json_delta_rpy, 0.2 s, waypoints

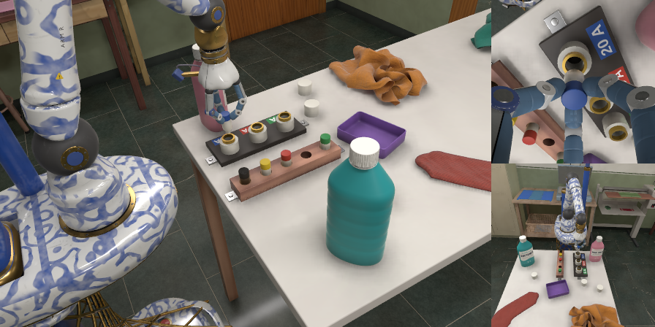R 404 79 123, 0 0 -100, 88 48 1, 19, tips 0 -17 146, 16 9 146, -14 9 146. Base. Camera 120 -693 669, 29 70 -65, 88 -46 -11

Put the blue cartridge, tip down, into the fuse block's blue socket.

{"arm": {"position": {"x": -2.6, "y": 2.7, "z": -1.2}, "rotation": {"roll": 0.1, "pitch": 0.5, "yaw": -0.1}, "grip": 0.03, "thumb": {"thumb_x": 0.0, "thumb_y": 6.0, "thumb_z": -3.0}, "index": {"index_x": -8.0, "index_y": -4.0, "index_z": -4.0}, "middle": {"middle_x": 8.0, "middle_y": -5.0, "middle_z": -4.0}}}
